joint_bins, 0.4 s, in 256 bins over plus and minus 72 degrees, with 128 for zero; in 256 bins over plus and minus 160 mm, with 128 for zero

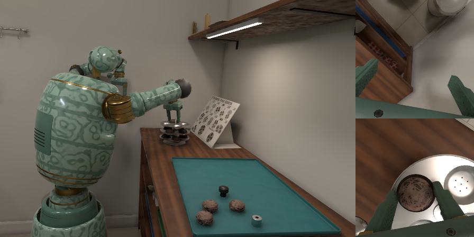R joints 124 17 -104 80 -110 90 24, 632 -57 130, 25 5 -97, 22 -98 1, 56. L joints 143 57 -99 114 164 -128 104, 445 263 241, 0 0 -100, 0 100 0, 110. Torso joints 184. Base. Camera -511 -1144 450, 72 67 -19, 69 -72 6

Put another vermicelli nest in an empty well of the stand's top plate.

134 131 129 130 131 133 124 153 128 128 128 128 128 128 128 255 128 128 128 128
